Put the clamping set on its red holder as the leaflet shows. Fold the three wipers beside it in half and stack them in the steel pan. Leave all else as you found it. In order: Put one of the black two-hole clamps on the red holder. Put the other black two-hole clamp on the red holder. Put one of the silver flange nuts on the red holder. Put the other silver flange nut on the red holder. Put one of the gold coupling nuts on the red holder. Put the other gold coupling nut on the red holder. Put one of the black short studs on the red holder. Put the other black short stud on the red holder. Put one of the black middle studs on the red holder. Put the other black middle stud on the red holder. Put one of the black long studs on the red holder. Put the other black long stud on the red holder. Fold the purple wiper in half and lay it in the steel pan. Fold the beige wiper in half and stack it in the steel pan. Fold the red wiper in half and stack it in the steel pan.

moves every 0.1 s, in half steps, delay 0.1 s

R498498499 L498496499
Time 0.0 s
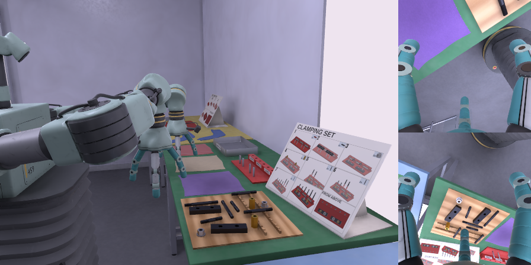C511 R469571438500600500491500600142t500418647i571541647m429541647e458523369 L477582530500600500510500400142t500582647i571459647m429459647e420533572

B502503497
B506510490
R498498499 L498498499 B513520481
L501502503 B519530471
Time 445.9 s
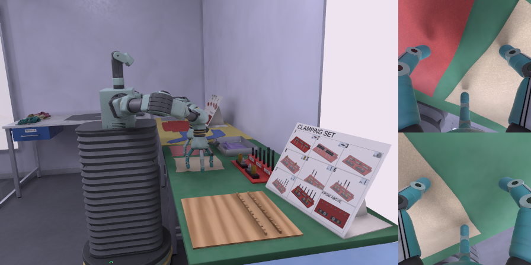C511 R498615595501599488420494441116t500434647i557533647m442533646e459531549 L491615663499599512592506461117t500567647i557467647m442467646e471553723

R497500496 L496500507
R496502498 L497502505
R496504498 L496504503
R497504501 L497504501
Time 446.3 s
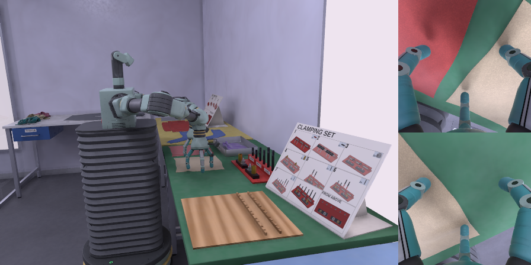C511 R498615594501599488420493441116t500434647i557533647m442533646e458531548 L491615664499599512592506461117t500567647i557467647m442467646e471553724

R497502501 L497502501
R499502502 L497502501
hold
hold
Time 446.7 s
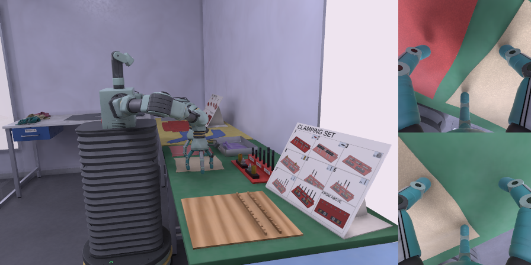C511 R498616593501599488420493441116t500434647i557533647m442533646e458532548 L491616664499599512592506461117t500567647i557467647m442467646e471554724

hold
R496498503
hold
hold
hold
L499498502
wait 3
L496498503
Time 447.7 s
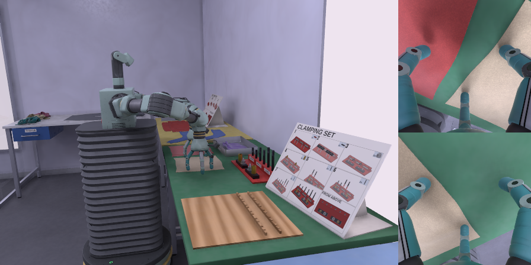C511 R498617594501599488420493441116t500434647i557533647m442533646e458532548 L491616664499599512592506461117t500567647i557467647m442467646e471554724

R498500499 L496502503
R498504499 L496504503
R498506499 L496506503
R498508499 L498506504
Rt500499500 L498508504
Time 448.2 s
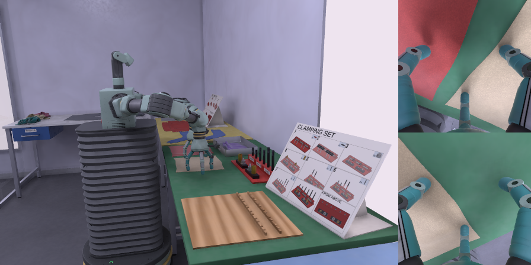C511 R498617594501599488420494441116t500434647i557533647m442533646e458532548 L491617664499599512592506461117t500567647i557467647m442467646e471555724

hold
R497506501
Lt500499500m501499501
hold
Rt500498499m500499501
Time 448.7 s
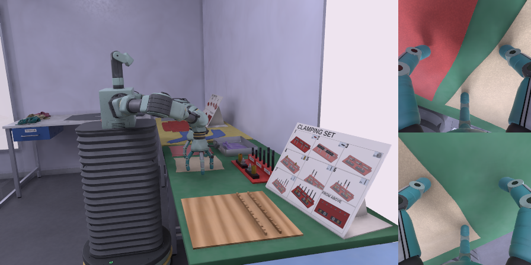C511 R498617594501599489420494441117t500434647i557533647m442534646e458533548 L491617664499599511592505461117t500567646i557467647m442467646e470555724

hold
Rm500498501 L496504503
Rt500498500
hold
L498504504503502499500
hold
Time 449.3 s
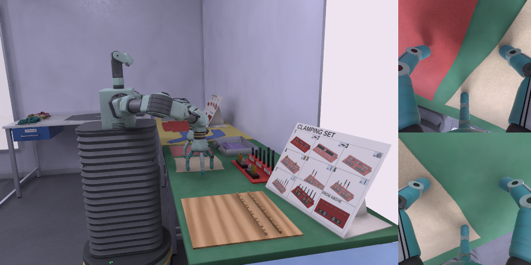C511 R498617594501599489420494441117t500434646i557533647m442534646e459532548 L491617664499599511592506461117t500567646i557467647m442467647e470555725

Rm501498501
Rt500500501 L496506503
R496506500t500507501i492495501m509494501 L496506500t500493501i492505501m509505501
R493506501t500513501i484491501m517489501 L494506499t500487501i484509501m517509501
R492506503t500517500i479488500m522486500 Lt500482501i479512500m523513501
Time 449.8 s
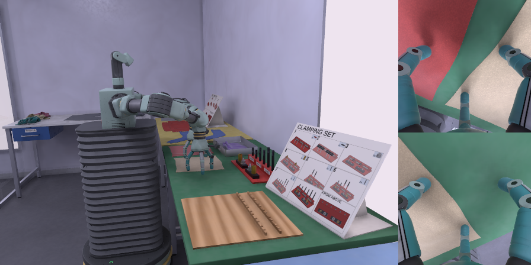C511 R498617594501599489420494441116t500434647i556532647m443534647e458532548 L491617664499599511592506461116t500566646i556467647m442467647e470555725

Rt500517500i483491499m522486500 L493506501t500482500i483510499m522513500
R493506501t500517499i487493498m521487499 L493506501t500482499i487508498m521513499
R494506499i494497498 Lt500487499i493504498m517510498
R493506501i498499499m510494499 L496506503t500492499i499501499m513507498
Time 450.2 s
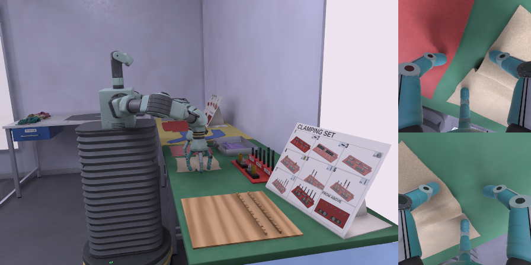C511 R497617594501599489420494440075t500450647i534520646m459524647e458533548 L489617663498599511592506460076t500548647i534480646m455475647e470555724

R493506501i501501499m505497499 L498506504i502499500m509504499
R493504501t500501500i505503501m501499500 L495504502t500501500i506497501m503500500
R491504500t500499500i507504501m498501500 L495504502i507496501m500498501
R491504500t500494500i512506501m492504501 L493504501t500507501i511493501m494495501
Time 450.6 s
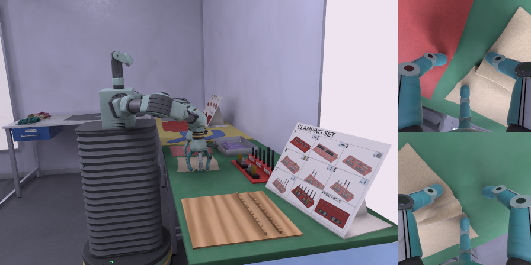C511 R497617595501599489420494441072t500453646i535521646m462523646e458533548 L489618662499599511592505461072t500546646i536480646m460478646e470555723

R490504502t500497500i507504500m494503501 L493504501t500504501i506496500m496496501
R489504503t500496501i505503500m492504501 L491504500t500506501i505497500m494495501
Rm491505501 L492506498t500506500m494494501
Rt500497501m489506501 Lt500507500m493493501
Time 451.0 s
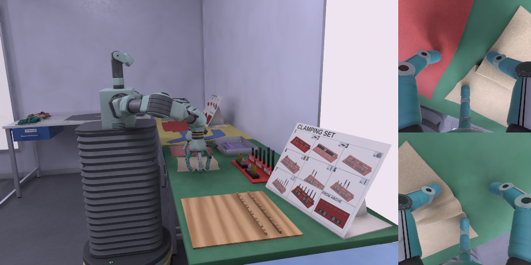C511 R496617595501599488420494441080t500450646i544525647m462522646e458533548 L489618662499599511592505461079t500548647i543475647m460479646e471555723

R492506503m489506501 Lm492492501
R492506503499500502500t500497500m488507501 Lt500506500m490491501
Rm488507501 Lm489491501
Rm487507501 Lm488490501
Rt500497500m486508501 Lm487490501
Rm485508501 Lm487489501
Lm486489501
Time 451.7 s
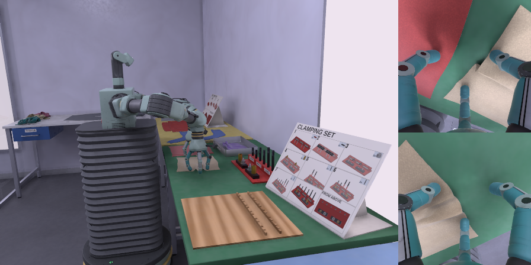C511 R496617595501599488419494441083t500449647i544526647m460523646e458533548 L489618662499599511592505461083t500552646i544474647m460478646e471555723

Rm484509500 Lt500502501m485488501
Rm483509500 Lm484488500
Rm483509500 Lt500501501m484488500
Rm483509500 Lt500501500m484489499
Lt500499499i496502499m501501500
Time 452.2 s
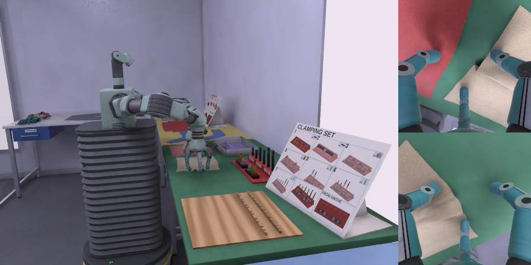C511 R496617595501599488419494441085t500449647i544526647m457525646e458533548 L489617662499599511592505461087t500553647i544474647m456473647e471555723

Lt500494499i491506499m511508499
L493506501t500488499i485509498m518512498
Rm483508500 Lt500486499i485509498m520513497
Lt500488499i491505499m514509498
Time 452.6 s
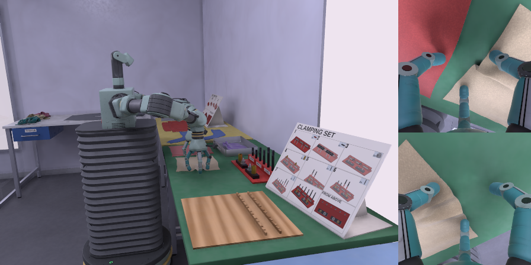C511 R496617595501599488420494441086t500448647i544526647m457525647e458533548 L489618662499599511592505460070t500550646i534481646m465479646e470555723

Rt500499500 Lt500489499m507504499
Lt500497501i509495502m489494503
Rm484508499 Lt500506501i516491502m481490503
Lt500508501
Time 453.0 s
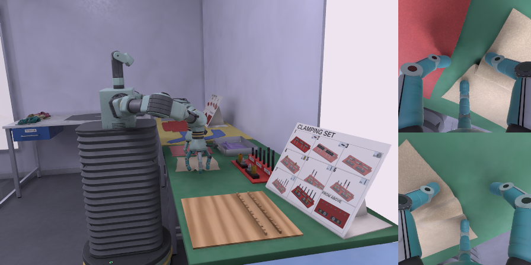C511 R496617595500599488420494441087t500448647i544526647m456526647e458533548 L489618662500599512592505460060t500545646i532482646m471483645e470555723

Rm484508499 Lt500509500m484491501
Rt500501500 Lm484490501
Rt500502500i497498500m498500500 Lt500508501i502499500m484490501
Rt500506500i492495500m507496500 Lm484490501
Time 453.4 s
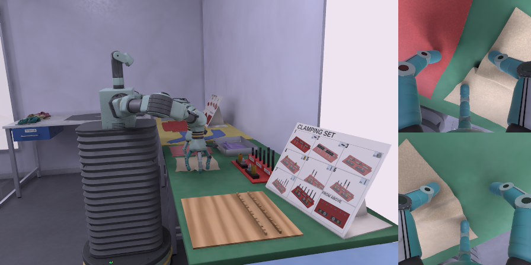C511 R496617595501599488420494441088t500448647i544526647m454527647e458533548 L489618662499599512592505460079t500550646i543475647m463479646e470555723

Rt500509499i489493499m511493499 Lm484490501
Rm511493499 Lt500506500m485491500
Ri495497499m508494499 Lm485491500
Rt500506500m507495500
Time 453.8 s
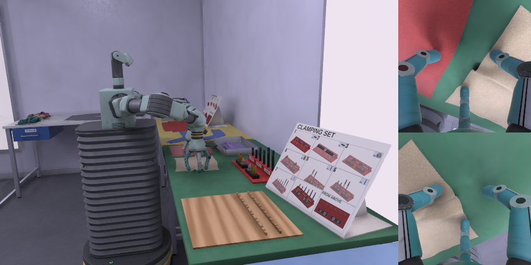C511 R495618596501599488420494441072t500454646i534519646m460524646e458533548 L489617662499599511592505460086t500553647i544475647m457475646e470555723

Lt500502500
Rt500504501i501501501m504497501
Rt500503500 Lt500501500
R497504496m503497500 Lm490495500
R497496496t500501500i502502500m502498500 L494502499m491495500
R497486496t500497500i506503500m499500500 L494496499t500500499m491496500
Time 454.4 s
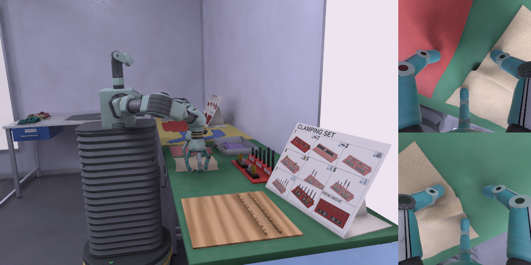C511 R495617595501599489420494441071t500456646i535520647m461523646e458533548 L489617662499599511592505460089t500553647i544475647m454473646e470555723

R498478499t500495500i508505500m497502500 L494492499503500499500m492496500
R497472501t500497500i505503500m498501500 L496488500503500499500t500499500m494498500
R500476504 L498488499t500498500m498500500
R502486505 L501492498t500495501i496502500m501501500
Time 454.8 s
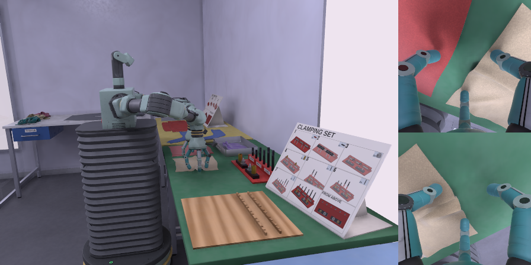C511 R495615595501599488420493441079t500452646i541524647m459524646e458532548 L488617662499599512592506460094t500553646i544475647m447469647e471554722

R503494508t500504500i494496500m505497500 L504496497t500495500m510505500
R503498506t500503500i497498500m503498500 L505498496t500495500i496502500m510506500
R503498506t500503500i496498500m504498500 L505498496t500495500i496502500m511506500
R503498506t500508499i491495499m509495499 L505498496t500495500i496503500m510506500
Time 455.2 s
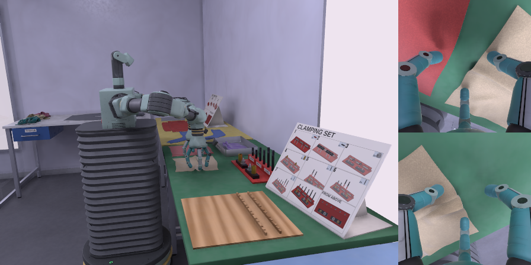C511 R496614596501599488420493441073t500455646i538522647m462522646e458531548 L489616661499599513592506460083t500548646i541476647m453473647e471553721

R503498506t500501500i499499500m501499500 L505496496t500495500i496503500m509505500
R503498506t500505499i493496499m506496499 L505498496500502500500t500495500i496503500
R503498506t500502501i500500501m500500501 L505498496t500495500i495502500m504502500
R503498506t500504500i495497499m505497500 L505498496t500495500i495502500m504502500
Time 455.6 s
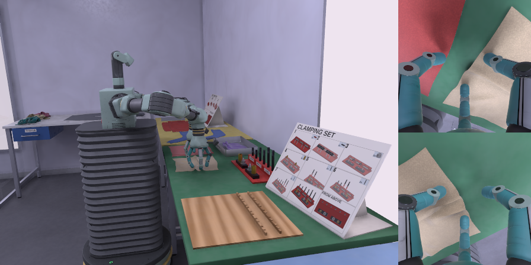C511 R497614596501599488420493441063t500459646i534519646m466520646e459531549 L490616660499599513592506460068t500542646i537479647m463479647e471553720

R503498506500502500500t500502501i499500501m501499501 L505498496t500495500i495502500m504502500
R503496508t500502499i496498499m503498499 L503498495t500495500i495503500m504502500
R503496508t500507499i491495498m509495498 L503498495t500496500m504503500
R503496508t500505500i497498500m503498500 L503498495t500495500i495503500m504503500
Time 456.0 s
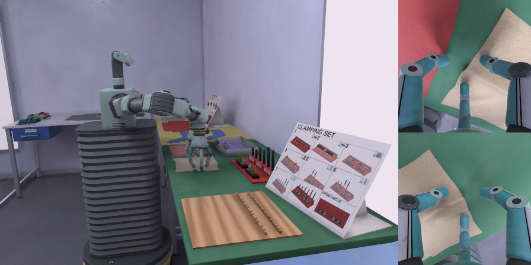C511 R498614598500599488419493442055t500463646i530517646m470517646e460531550 L492616659499599513591506460055t500535647i530482647m468481647e471554719

R503498506 L505498496m504503500
R503498506i499500501m501500501 L505498496500502500500t500495500i496503500m505502500
R503498506t500506499i492495498m508496498 L505496496m505502500
R503498506t500501500i499499500m501500500 L505498496t500497499i496503498m504502499
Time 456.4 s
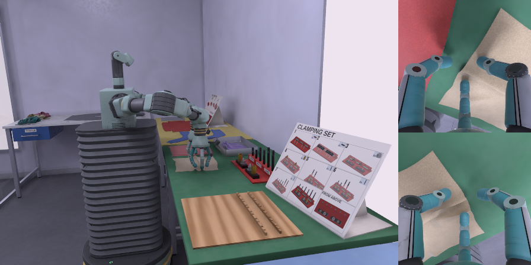C511 R499614598500599488419493442046t500468646i526515646m474515646e461531551 L493616658499599513591507459044t500530646i526485647m473484647e470554717

R502500505t500507498i493496498m507496498 Lt500493498i490506496m509505497
R500504504t500500501i503502502m497501502 L501500498t500499499i497501499m502501499
R499506502i503502501 L498502499t500497499i495502499m505503499
R497508501 L498502499t500503502i504497503m497498502
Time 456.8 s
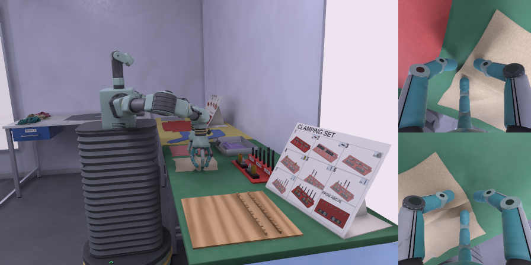C511 R500615599500599488419493442037t500472646i522513646m477513646e462531552 L494617657499599513591507459032t500525645i520489645m479488645e470554716

R497510501m498501500 L497502501500498500500i504498502
R497510501 L497502501t500503501i503498501m498499501
R497508501 L497502501t500500501i502499500m499500500
R497506501 L499502502t500499500
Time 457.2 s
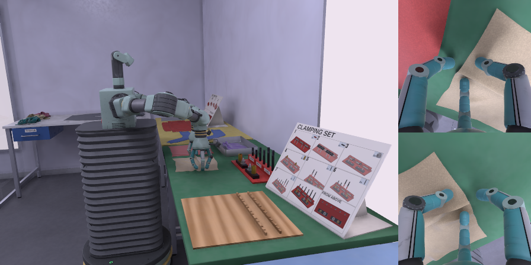C511 R500617599500599488419493442042t500471647i525515646m475514647e463532552 L494617657499599513591507460038t500528647i523487647m477486647e470555715

R496504503
L497502501
R497502501499498502500
hold
R497500501
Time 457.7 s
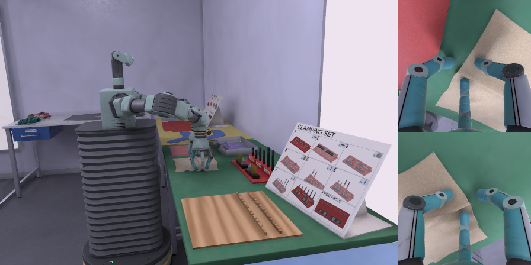C511 R500618599501599488419493442042t500471647i526515646m475515646e463533552 L494618657499599513591506460037t500526647i524486646m477487646e470555715

Rt500499500 L496500503500500500500
Lt500501500
Rm500500501
hold
L497500501499500502500
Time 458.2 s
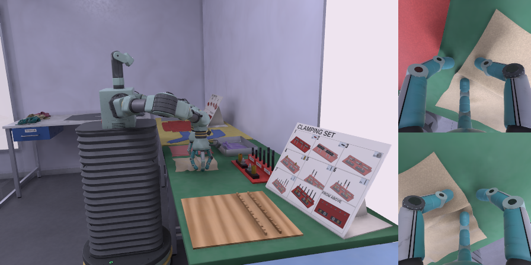C511 R500618599500599488419493441043t500471646i526515646m474515646e463533552 L494618657499599513591506460037t500527646i524486646m477487646e470555715

R497500501498500504500 L499500502499500506500
R499500502498500508500 L499500502499500511500
R499498502498500512500m500501500 L499498502500500513500
R499498502498500512500 L499498502499500515500t500501501
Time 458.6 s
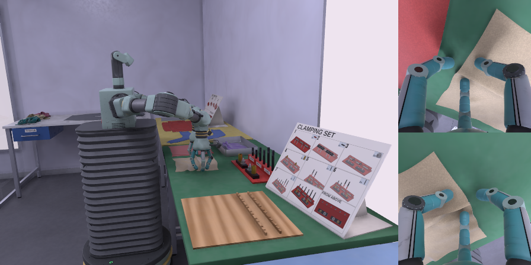C511 R500617599498599487420491441042t500471646i526515646m475515647e464532553 L494618657496599512591509460037t500527646i524486646m477487646e470555715

R502500501499500511500 L501500503
R504500502t500498501 L503500504
R506502501 L503502504
R508502502 L504502505t500502501
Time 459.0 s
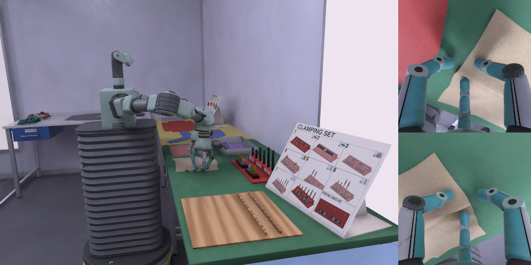C511 R501617599492599487420486441042t500472646i526515646m475515647e465532555 L494617657491599512590513460037t500526646i524486646m477487646e470555714

R511502501 L506502505
R511502501t500495502 L508502506t500503501
R511502501t500494502 L509502505t500504501
R511502501t500493502 L509502505
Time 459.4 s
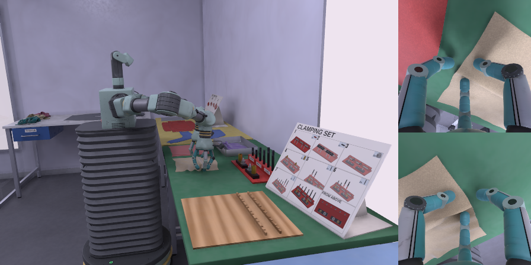C511 R502617599492599487420486441040t500474645i526515646m475515647e466532556 L495617657490599512590514459036t500524646i524486646m477487646e470555713

R513502500t500492503 L509502505t500506502
R513502500t500491503 L508502506
R513502500t500490503 L508502506t500507502
R512504502t500489503 L508504506t500508502
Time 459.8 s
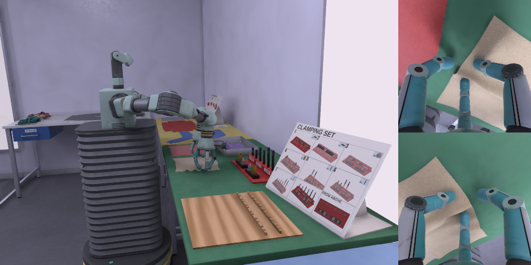C511 R504617600492599487420486441040t500475646i526515646m475515647e467532557 L497617657490599512590514459036t500524646i524486646m477487646e470555713

R512504502t500488503 L509504505
R512504502t500487503 L509504505t500509503
hold
Rt500486504 Lt500510503
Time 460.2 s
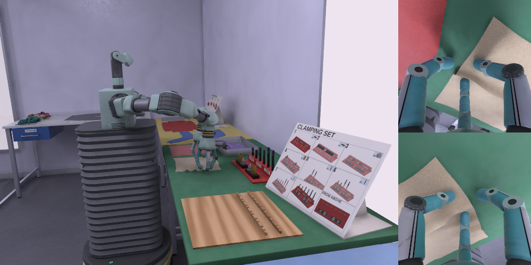C511 R506617600492599487420486441040t500474645i526515646m475515647e468532558 L498618657490599512590514459036t500524645i524486646m477487646e470556712

R504504500t500485504 Lt500511503
Lt500511504
Rt500484504 Lt500512504
Lt500512504
R504504500497500505500t500483503 L504502505499498506500
R506502501498500512500 L506502505497498514500t500513503
R506502501498500517500t500483503 L508502506497500519500t500513503
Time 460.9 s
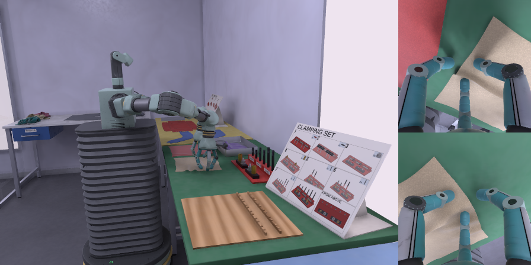C511 R506617600492599487420486441041t500473646i526515646m475515647e469532558 L498617657490599511590514459036t500525646i524486646m477487646e470556712

R508500502497500519500 L506502505499500520500t500513503
R506500501497500519500t500484504 L506500505499500520500
R505500503497500519500 L506500505499500520500
R505500503497500519500 L506500505499498520500t500514503
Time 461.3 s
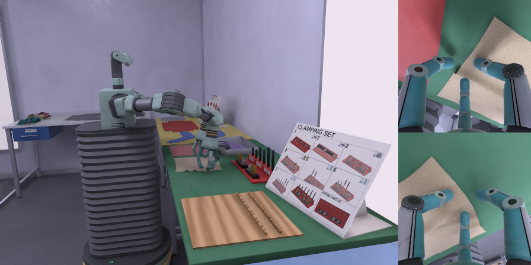C511 R506617600482597486422477442043t500471646i526515646m475515647e472532562 L499617658479597510588523459037t500526646i524486646m477487646e469556708

R505502503498500517500 L504500505499500520500
R506502501498500512500t500485503 L506502505
R508504502 L509502505501500507500t500513503
R511504501t500486503 L511504506
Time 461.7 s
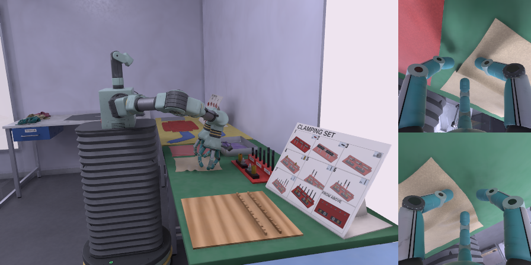C511 R507616600473595485425469442043t500471646i526515646m475515647e475532566 L499616658469595508585532459038t500527646i524486646m477487646e468555702

R511504501 L512504507
R511504501 L513504509t500512503
R511506501 L513504509
R513506500t500487503 L511504508
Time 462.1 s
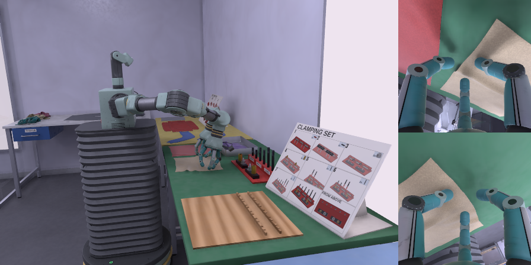C511 R508616600472595485425468442043t500471646i526515646m475515647e476532568 L501616658468594508585533459038t500527646i524486646m477487646e467555699

L509504509e494494481
R509504500 L506504510t500511503e498492487
Rt500487503 L504504509
hold
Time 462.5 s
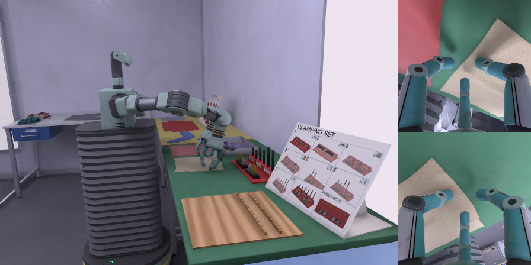C511 R510616600471595485425468442043t500471646i526515646m475515647e476532569 L503616658468594508585533459038t500527646i524486646m477487646e466553697

hold
Rt500488502 Lt500511503
Rt500485502i502501500m497501500
R503500499t500484502 L499500506
R500496500i502501500 L498496508t500516502i504498500m496497500
R496490500498500499500t500485502 L496490507501498498500t500517502m495497500
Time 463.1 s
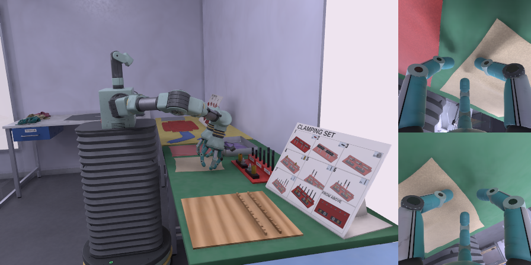C511 R510616600471595485425468442045t500470646i527516647m473516647e476532569 L503616658468594508585532459038t500527646i524486646m477487646e466553696

R489486499498500495500t500487502 L491486504500500496500t500516501i504498500
R480488499498500490500t500490502 L485486503500500491500
R474492498501500485500t500495501 L474490502503500486500
R468496497502502483500t500500501 L469494504502500483500t500500501
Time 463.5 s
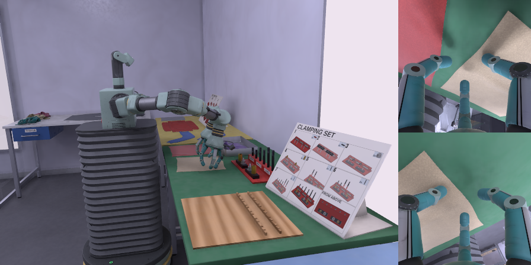C511 R510615600473595484425469442054t500460647i528516647m472516647e475530567 L503615659469595508586531459052t500539647i527484647m472484646e468552702

R466498496503502481500t500506500 L467498503501500480500t500491499
R466500496501502480500t500510499 L467500503501500480500t500489499
R468500497501500480500t500509498e470496466 L470500502501500480500
R468500497501500480500e468498465 L470500502501502480500
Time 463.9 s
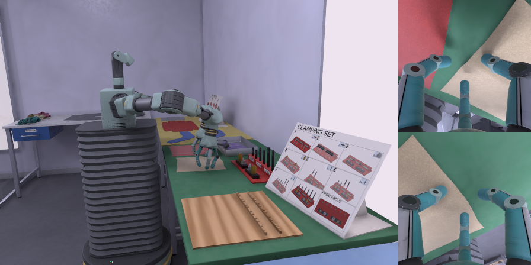C511 R505615599483597486421477442054t500460648i528516647m472516647e469530559 L499614659479597510588523459052t500538648i528484647m472484646e470551712

R468500497501502480500t500503499 L470500502501502480500
R470500498502502483500 L471500503500502482500
R474500498501502485500 L475500500501500485500
R480498499501500489500 L481500501502500488500
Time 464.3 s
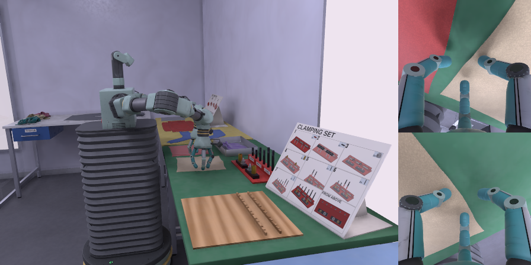C511 R500615598494599486419487443049t500467647i528516647m472516647e463530553 L494615659491599511590513459049t500533647i528484647m472484646e471551717

R484498501500500491500 L486500502502500492500
L492498503500500496500
hold
hold
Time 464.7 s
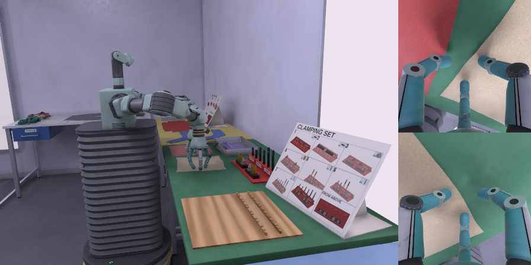C511 R497615597501599487418494443048t500468646i528516647m472516647e460531550 L491615659498599512591507459049t500533647i528484647m472484646e471550719

L497498501
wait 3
R497500501 L497500501
R497502501502500501500 L498502499501502498500
R497506501 L500506500
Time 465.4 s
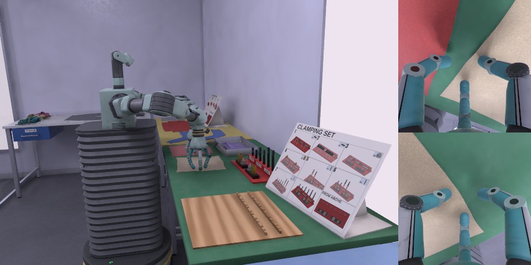C511 R497615597501599487418494443048t500468646i528516647m472516647e460531550 L491615659499599512591506459049t500533647i528484647m472484646e471550719

R497506501 L500506500
hold
L497500501
hold
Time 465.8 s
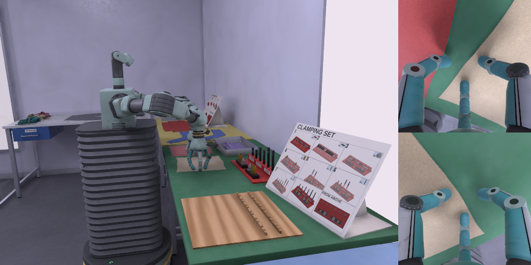C511 R497617597501599488418494443048t500468646i528516647m472516647e460532550 L492617659499599512591506458049t500533647i528484647m472484646e471551718

R499496502
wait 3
R497498501
R497500501 L497500501
R497504501 L499504502
R497506501 L498506504
